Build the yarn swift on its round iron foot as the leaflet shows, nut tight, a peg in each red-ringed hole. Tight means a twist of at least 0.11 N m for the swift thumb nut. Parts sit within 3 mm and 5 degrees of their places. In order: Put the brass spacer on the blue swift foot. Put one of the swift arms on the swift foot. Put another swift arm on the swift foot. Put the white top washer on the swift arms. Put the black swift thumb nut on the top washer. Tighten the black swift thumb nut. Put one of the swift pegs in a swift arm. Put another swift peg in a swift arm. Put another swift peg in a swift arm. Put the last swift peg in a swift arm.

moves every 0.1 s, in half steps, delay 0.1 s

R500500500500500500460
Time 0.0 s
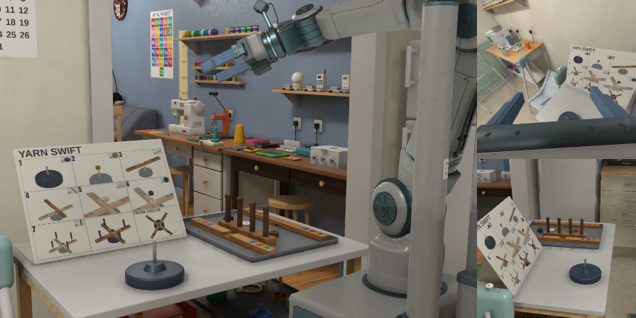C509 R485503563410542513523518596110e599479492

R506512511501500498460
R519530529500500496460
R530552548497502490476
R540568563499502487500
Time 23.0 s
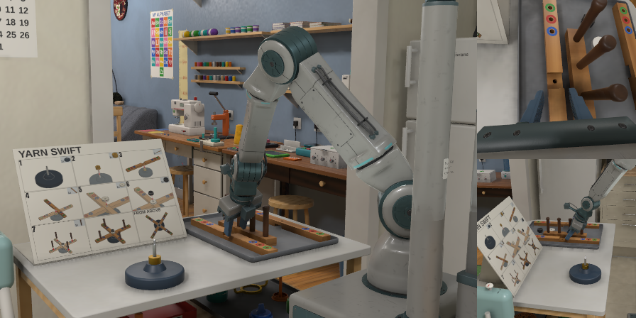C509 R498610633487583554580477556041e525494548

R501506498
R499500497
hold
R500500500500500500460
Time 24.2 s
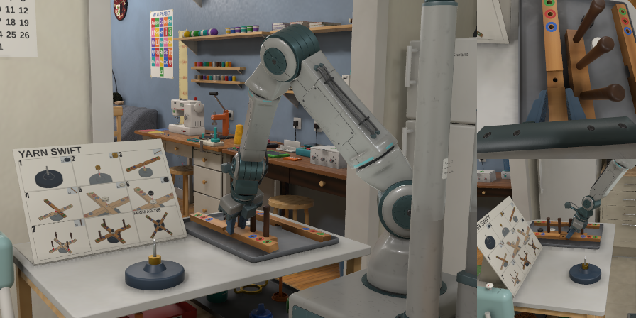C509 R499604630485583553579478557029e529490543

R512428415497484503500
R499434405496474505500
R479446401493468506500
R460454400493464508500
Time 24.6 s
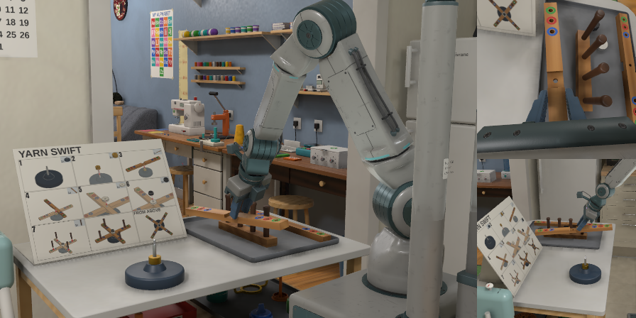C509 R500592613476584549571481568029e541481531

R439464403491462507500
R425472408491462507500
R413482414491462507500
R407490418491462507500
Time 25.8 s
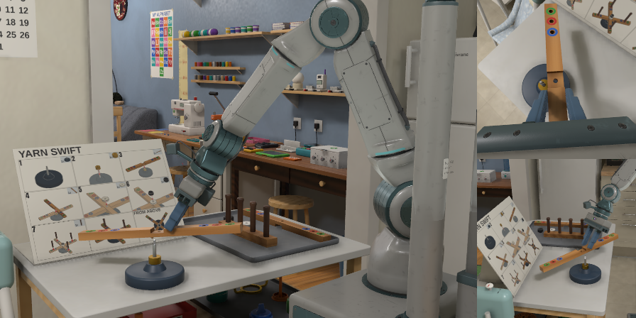C509 R461589567449585509516500599029e548478531

hold
hold
hold
R501500498502500501500
R500500494503500503500
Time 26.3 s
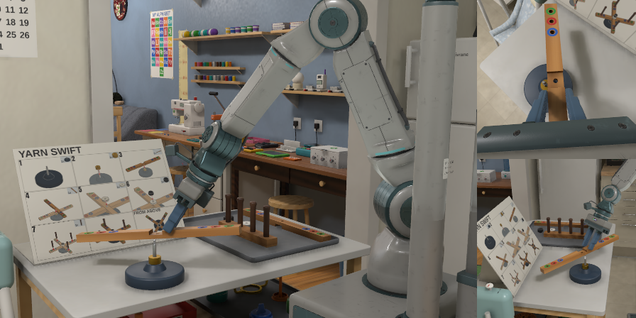C509 R461589566449585509516500599029e548478531

R500500489505500504500
R500498489507500505500
R498500488
R500500489506498502500
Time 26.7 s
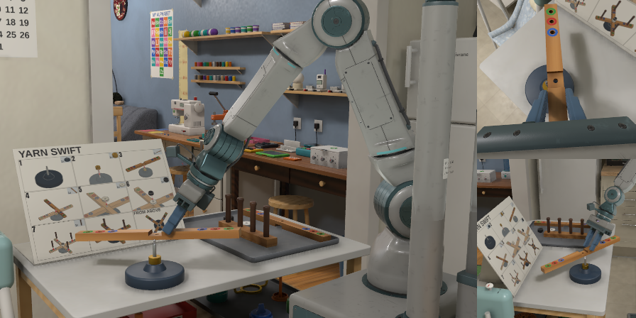C509 R461589564446584512517496599029e549478531

R497500486505498504500
R497502481503498503500
R499500502498498499500
hold
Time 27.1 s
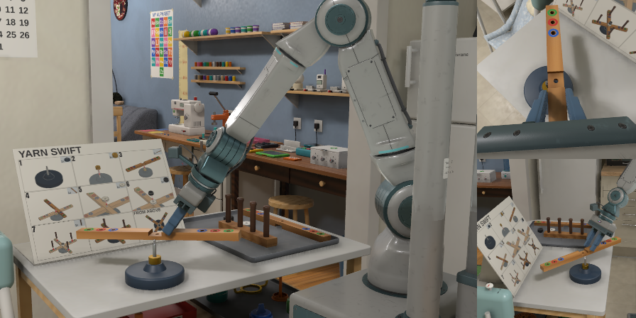C509 R461589564445582517518493598029e550477532

R497498501498498499500
hold
hold
hold
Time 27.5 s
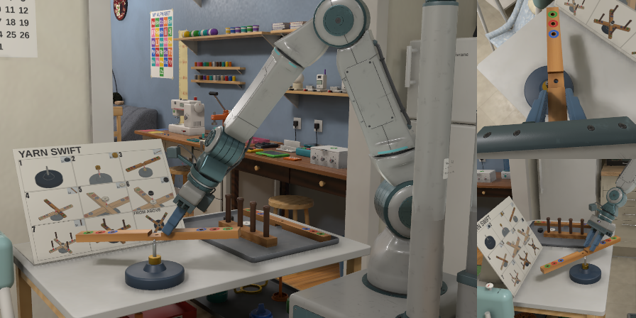C509 R461589564445582515517494598029e549477532

R500498500501498503500
R499498497503498503500
R500498496
R499498491501500503500
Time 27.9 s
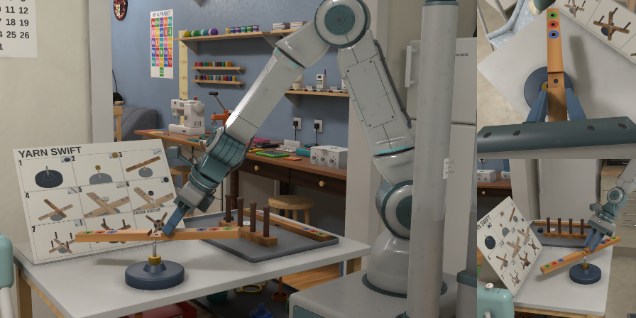C509 R461589564444582516516492598029e550477534

R497500490500498504500e514498540
R498500488500498504500e515500549
R500500500498500499500e498500499
R497502490499496497500e494500489
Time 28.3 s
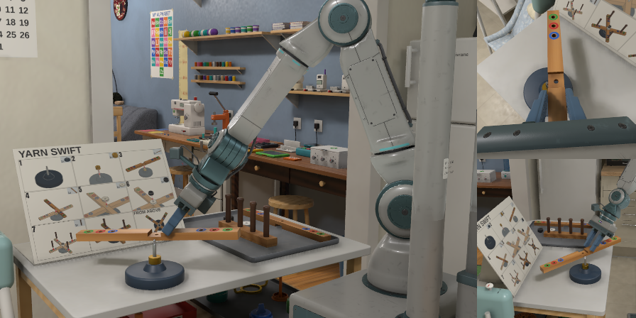C509 R461589564443580518518491598029e552477540

Re498500499
hold
R497500492497496501500
Re499502502
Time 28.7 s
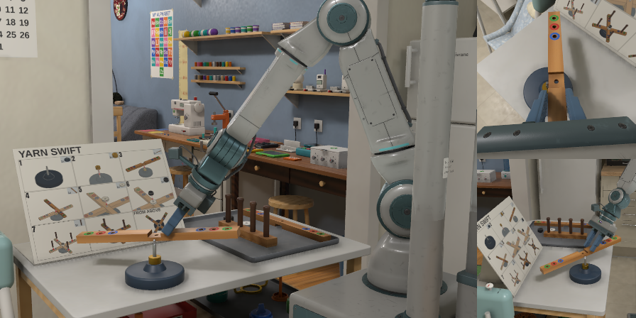C509 R461589564443580518517490598029e551477538

hold
hold
R496500483497494501500e505500521
R498498495499498504500e514502546
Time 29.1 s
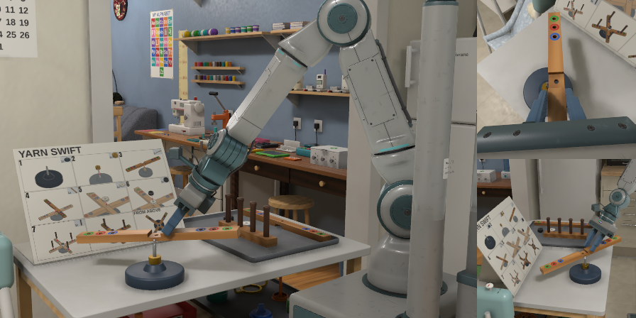C509 R461589564443580518517490598029e551477538

R498498495498498506500
R498498495498498506500
R497500490498498506500
R496500488498498506500
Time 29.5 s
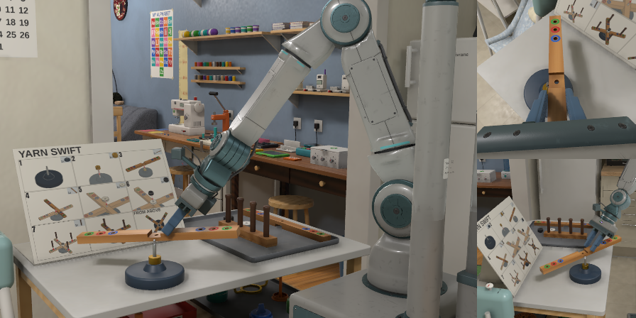C509 R461589563440578518517490598029e554477546

R497500486
R496500483499496504500
R497500481498496506500
R498500499498498499500
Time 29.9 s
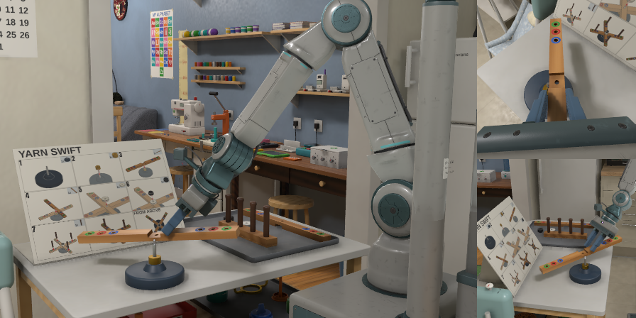C509 R461589563438576520519490598030e555478549

R497500501496496499500
hold
hold
R500500496
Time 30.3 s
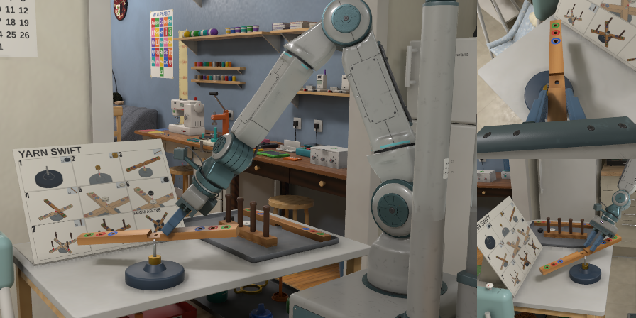C509 R461589563438576518518491598029e555478550

R500500496500500500500
R498500495499498502500
R498500495499496504500
R497500492498496506500
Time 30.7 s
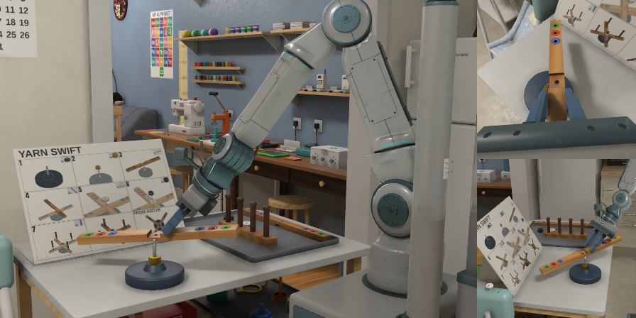C509 R461589563437575519518490598029e555478550

R496500488500498506500
R497500486500498506500
hold
hold
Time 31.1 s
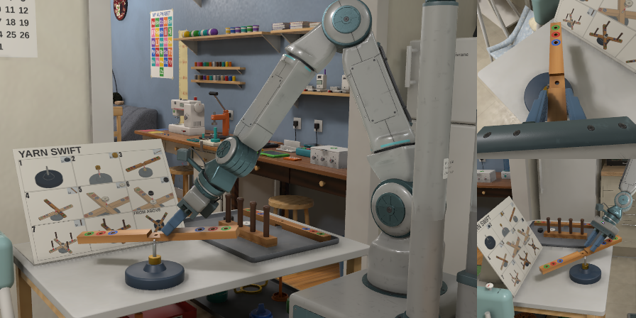C509 R461589563434573520519490598029e556479554

hold
hold
R498502488
R496504488
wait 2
R497502490
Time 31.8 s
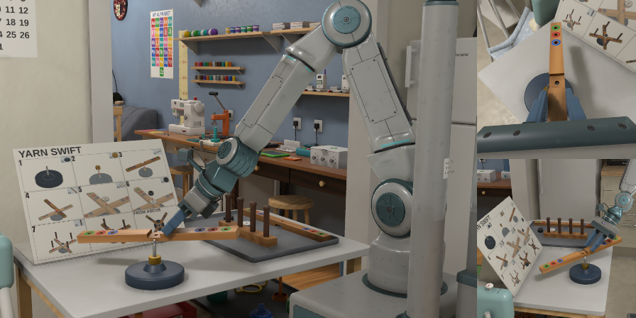C509 R461589563434572520519490598029e555479554

R498504493
R500504494496498500500
R500504494
R500506496498498499500
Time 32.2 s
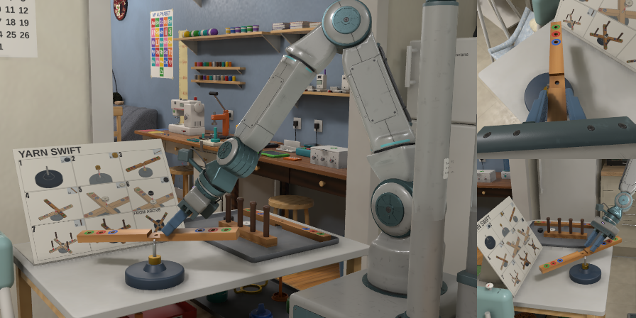C509 R461589563434572520519491598029e556479555

R500506496
R499506497498496499500
hold
R499504497497496501500
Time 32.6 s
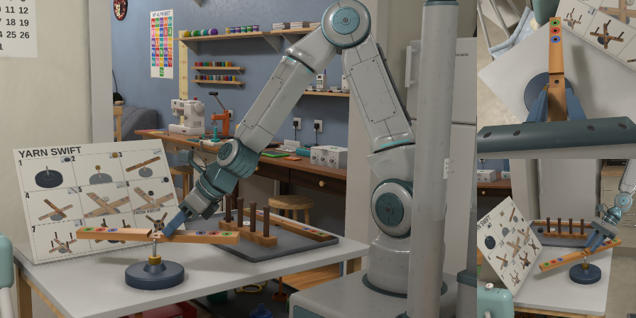C509 R461590563434573519518491598029e556479555

R501504498497496501500
R501506498497496501500
R499506497496496500500
hold
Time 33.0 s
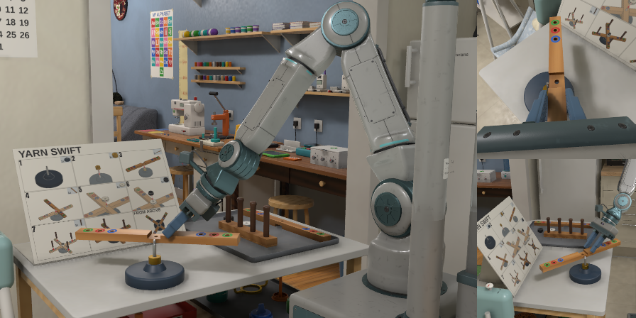C509 R461591564433572516516493598029e556480559

R500502496497496501500
R500504496497494501500
R500504496496494500500
R500504496496496500500
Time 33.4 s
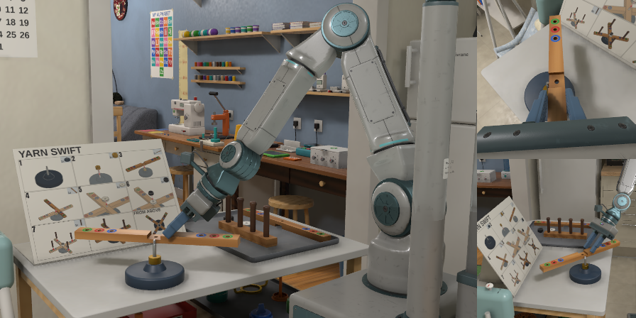C509 R461591564432572514514494599029e557481561

R500504496496496500500
R500504496495496502500
R500504496
R499504497497496501500
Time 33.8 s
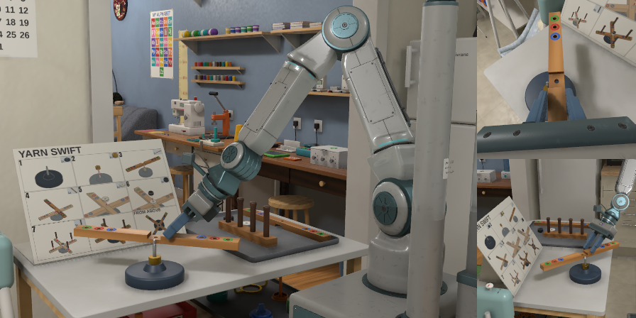C509 R461592564431571511513497599029e557482564

R499504497496496500500
R500504496496496500500
R500504496497496501500
R500504496497498503500
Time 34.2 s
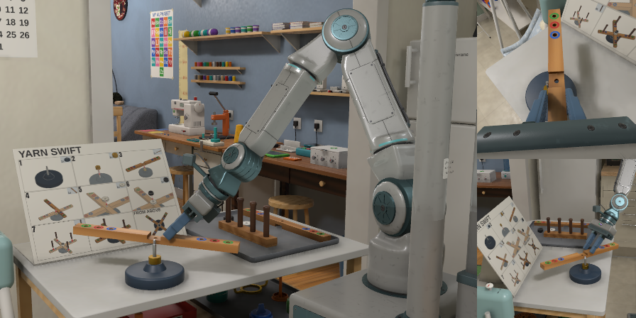C509 R461592564430571509512499599029e558483568

R499504497495498502500
R499504497
R499504497496498500500
hold
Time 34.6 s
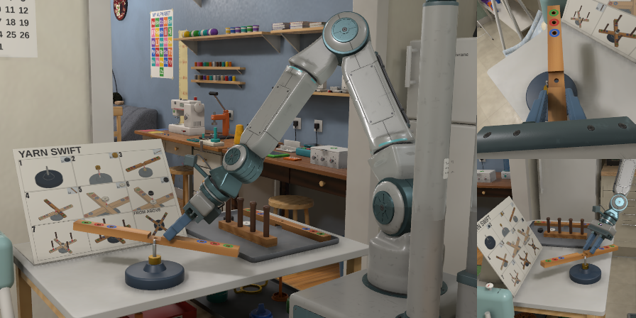C509 R461593565430571507511501599029e559484571

R499504497496498500500
R499504497
R499504497497498503500
R499504497497498503500
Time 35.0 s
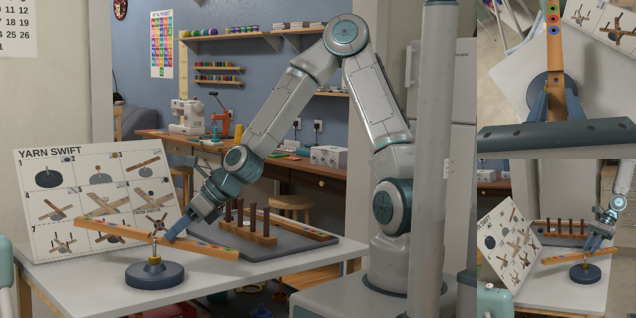C509 R461593565429570506511503599029e559486573

R499504497
hold
R499504497
R500502500
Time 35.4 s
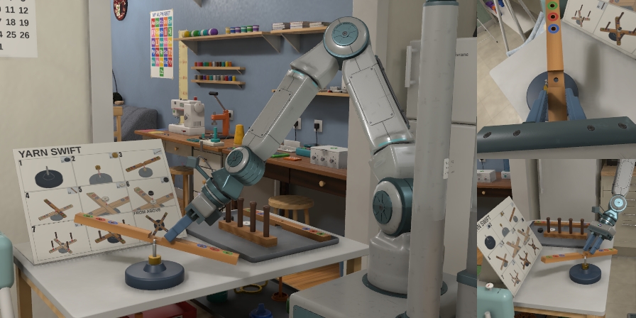C509 R461594565428569505511504599029e560487576

hold
R500502500498500499500
R500500500500500500500
hold
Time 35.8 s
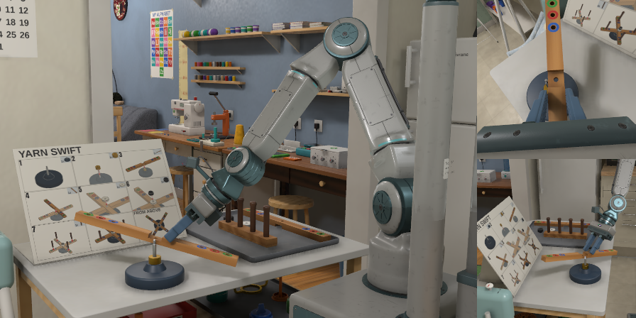C509 R462594565428570504510505599029e560487576

hold
hold
hold
R505496515501502496500
R509494532504504491500
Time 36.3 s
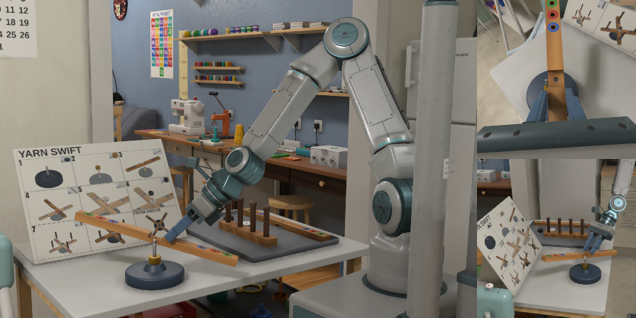C509 R461594565428570504510505599029e560487576

R518494548507506483500
R526498555507508477500
R527502551508510475500
R524508542508510480500
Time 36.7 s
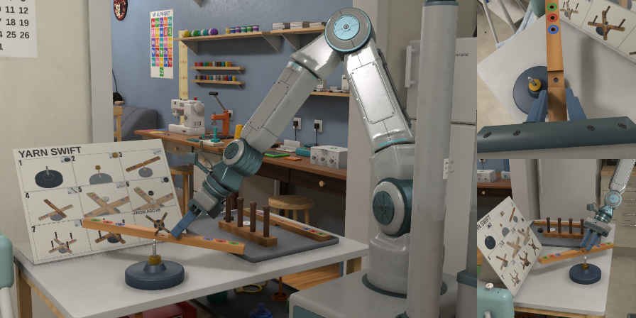C509 R465594574437577509514500599029e560482566

R522512537507508481500
R523528535506506485500
R518542526504504491500
R514554518
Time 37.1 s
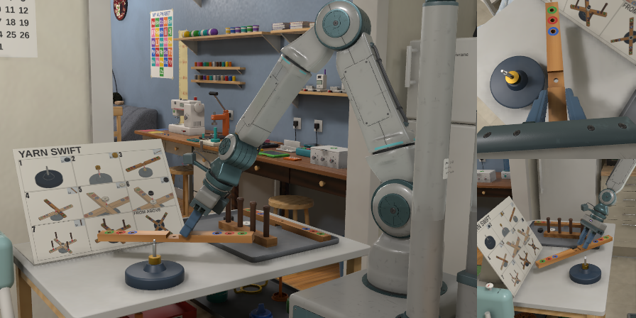C509 R469597582448584516519493598029e553479553

R507550509
R503544503
R500538500
R500530500
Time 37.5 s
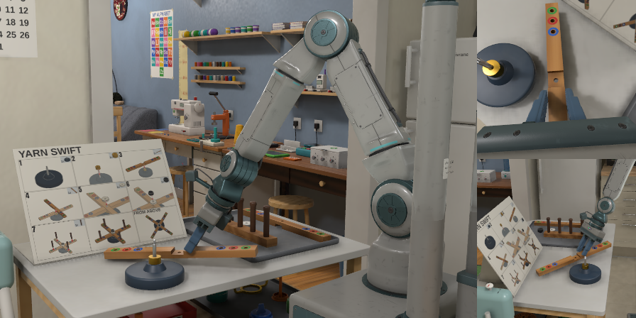C509 R471607584450585517520492598029e548484562

R501522498
R501514498
hold
hold
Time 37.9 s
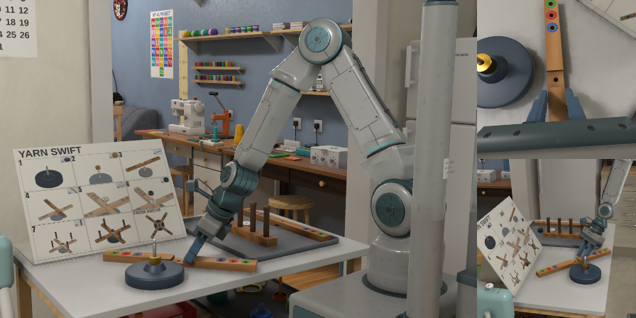C509 R471612584450585517520492598029e547488568

hold
R500500500500500500515
hold
hold
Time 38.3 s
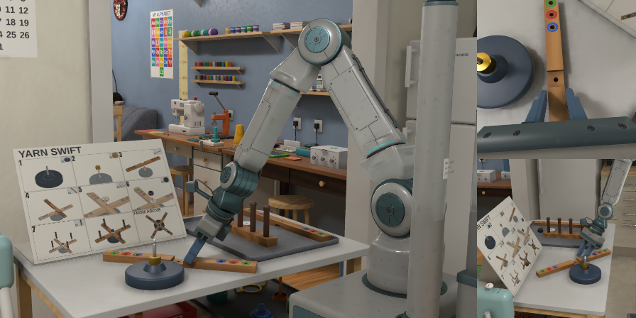C509 R471613584450585517520492598044e547488568

hold
R502502501
R501508503496500500500
R499512502491500501500
R497514501488500502500
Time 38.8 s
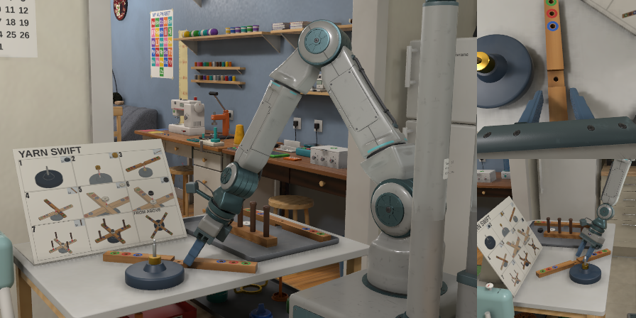C509 R471614584450585516520494598044e547488569

R499512502490502503500
hold
R500502500497500501500
hold
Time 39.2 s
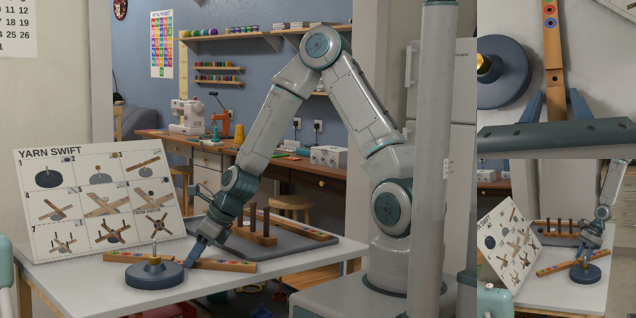C509 R471616585449585511521499598044e548491575

R500500500
R500498500500500500460
R500498500500500500460
R500500500500500500461
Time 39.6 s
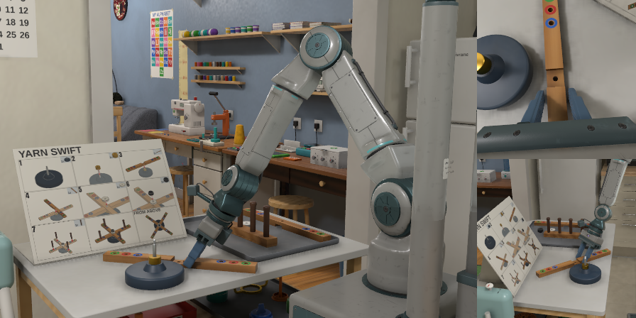C509 R471616585449585511521500598029e548491575

hold
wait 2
R500492500
R500470500
R496446494500498500500
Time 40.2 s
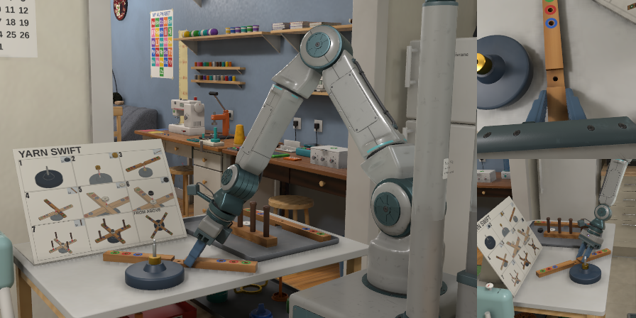C509 R471613585449585511521500598030e549489573

R488426480
R481420467500496500500
R473426453
R470440450502496501500
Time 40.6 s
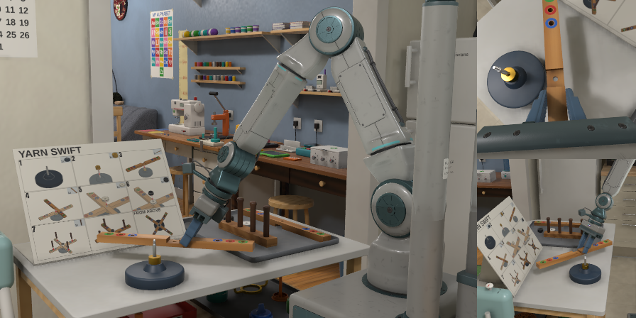C509 R468600580449586509518500598030e551482560

R470454452
R476466456500498500500
R482478458
R487488467500498500500
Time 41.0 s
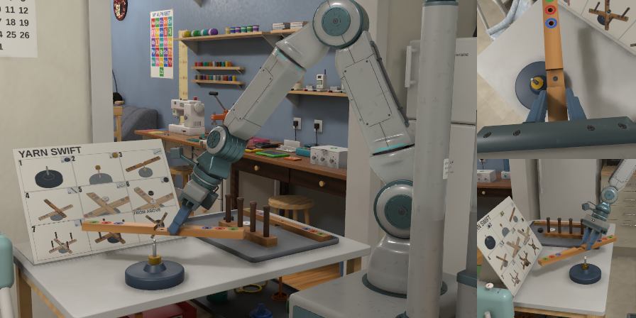C509 R463591568449586509517500599030e551478542

hold
R497498497
hold
hold
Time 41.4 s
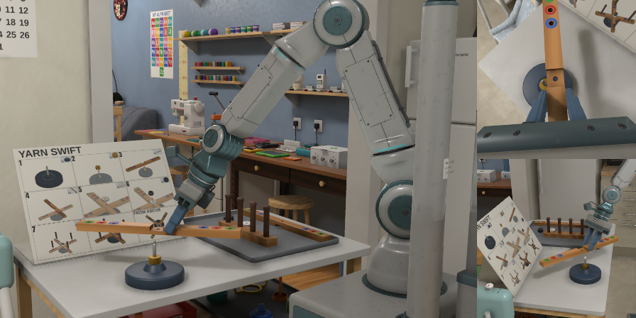C509 R462590566449586509516500599030e551478541

R501498498
R500500496
R499500491
R497500490
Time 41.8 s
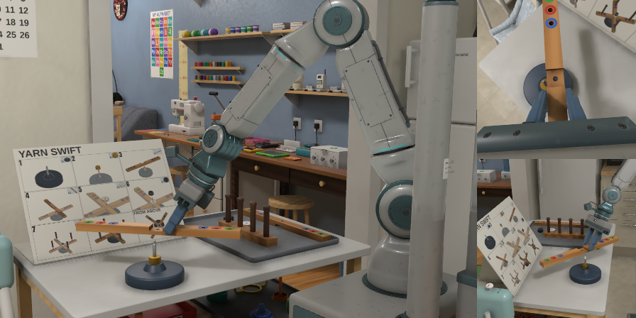C509 R461590566449586509516500599030e550478540

R497498490
R499500491
R499500491
R497500490
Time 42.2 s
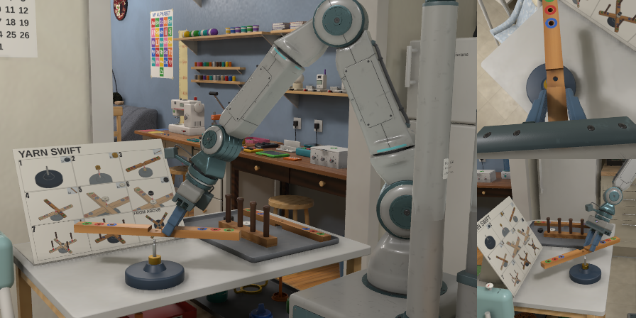C509 R461590564449586509516500599030e550478539

R497500490
R497500490
R498500488
R497500490
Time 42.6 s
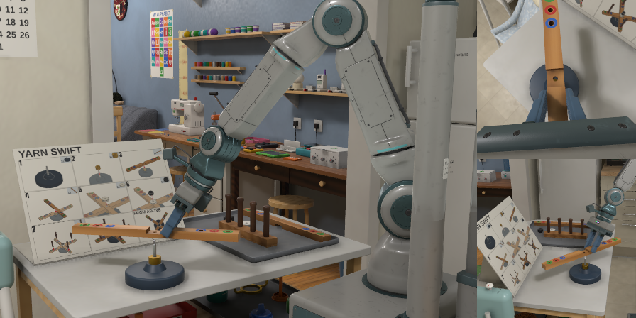C509 R460591562449586509516500599030e550478538

R499502491
R500504496
R501508498
R500510500
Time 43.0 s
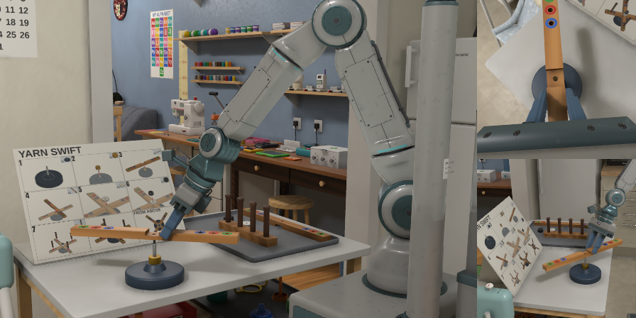C509 R460591560449586509516500599030e549478537

R500512500
R500512500
R502510501
R502510501
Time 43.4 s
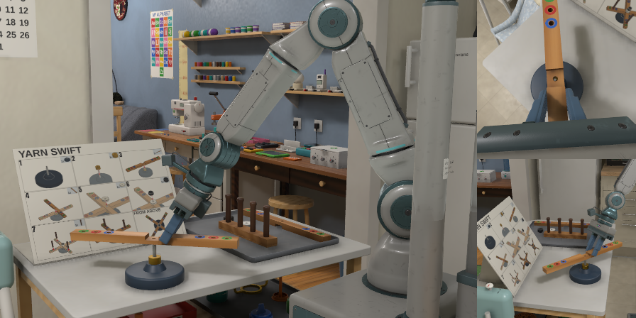C509 R460594560449586509516500599030e547479539

R500510500
R500510500
R500510500
R500512500
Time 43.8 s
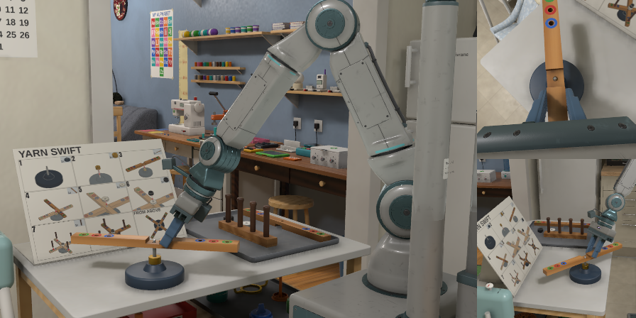C509 R460596560449586508516500599030e546479540

R500512500
R500510500
R500510500
R499510502
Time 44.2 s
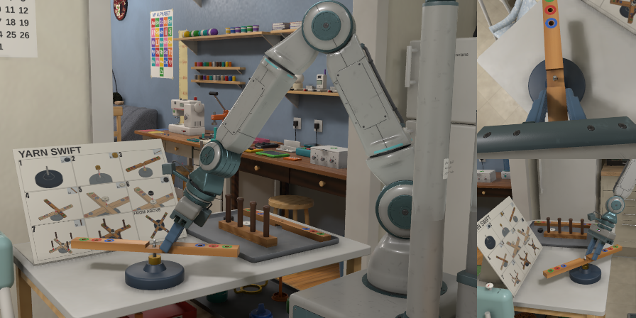C509 R460599560449586509516500599030e545480542

R500512500
R500512500
R500510500
hold
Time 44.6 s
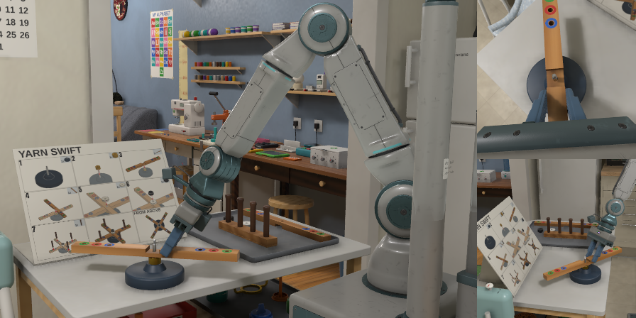C509 R460601560449586509516500599030e543481544

hold
hold
R499500502500500500514
hold
R500500500
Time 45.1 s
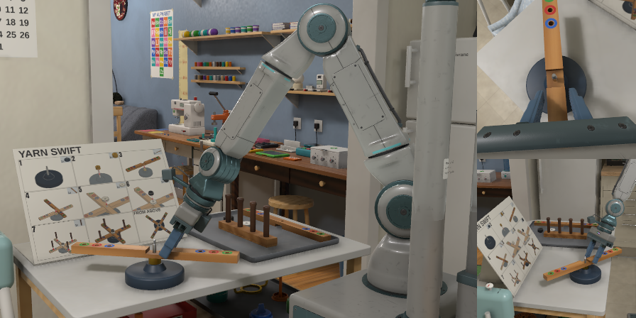C509 R460602560449586509516500599044e543482545

hold
R507492498
R523470496
R540450503499502502500
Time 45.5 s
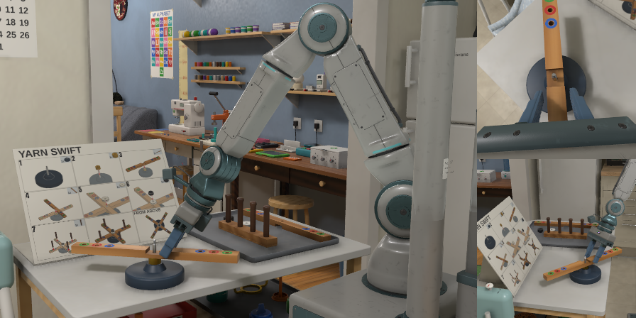C509 R461601560449586509516500599044e543481544

R558444523499508502500
R566450550499514502500
R567462569500518500500
R567472582502518501500
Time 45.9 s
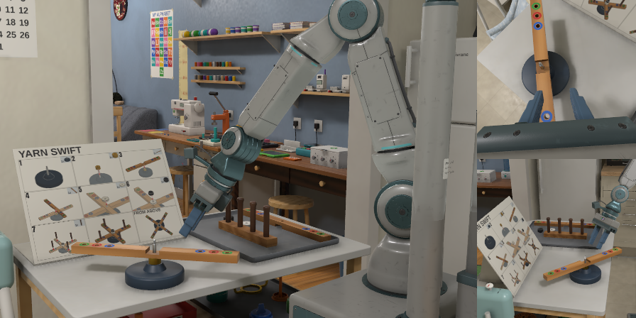C509 R473589567448585512523500597044e558475540

R564480588501518503500
R563484591501520503500
R563486591501520503500
R561488591502522501500
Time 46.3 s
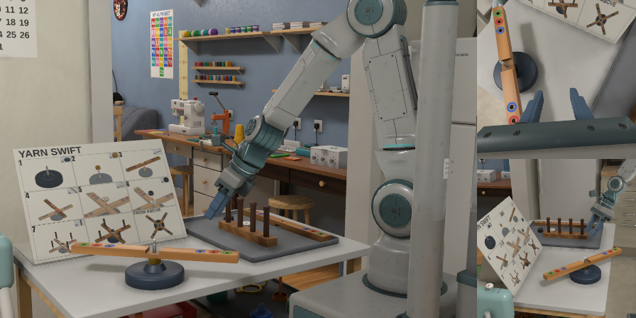C509 R486585585449584520536500593044e567473541

R562490593502522501500
R560492594501522503500e517500522
R561494595501522503500
R563496596501522503500
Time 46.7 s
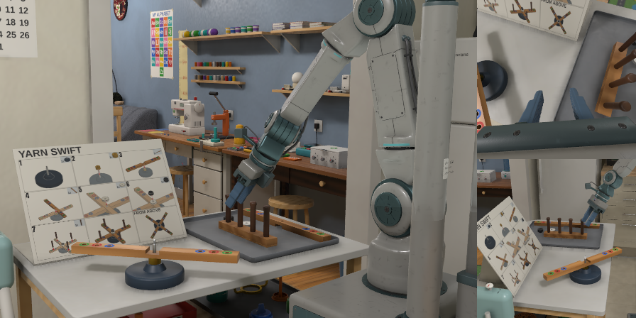C509 R499583605452583528550500586044e572473543

R560496593502522501500
R562498593502522501500
R563502591502522501500
R565506592501522503500
